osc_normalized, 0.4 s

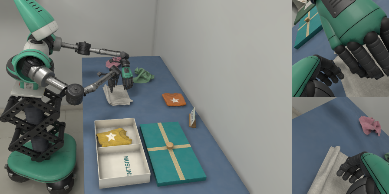R 516 -47 64, 0 3 -100, -5 100 3, 45, tips 15 17 124, 21 77 125, 4 77 125, -12 77 121, -28 80 109. L 619 -17 63, -1 -2 -100, -7 100 -2, 45, tips 15 -17 124, 21 -77 125, 4 -77 125, -13 -78 121, -27 -80 109. Base. Camera 384 -1653 990, 20 83 -52, 98 -20 7

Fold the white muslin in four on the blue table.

[0.015, 0.054, -0.219, 0.000, 0.000, 0.000, 0.05, 0.000, 0.000, 0.000, 0.000, 0.000, 0.000, 0.000, 0.000, 0.000, 0.000, 0.000, 0.000, 0.000, 0.000, 0.000, -0.002, -0.056, -0.219, 0.000, 0.000, 0.000, 0.06, 0.000, 0.000, 0.000, 0.000, 0.000, 0.000, 0.000, 0.000, 0.000, 0.000, 0.000, 0.000, 0.000, 0.000, 0.000, 0.000, 0.000, 0.000]
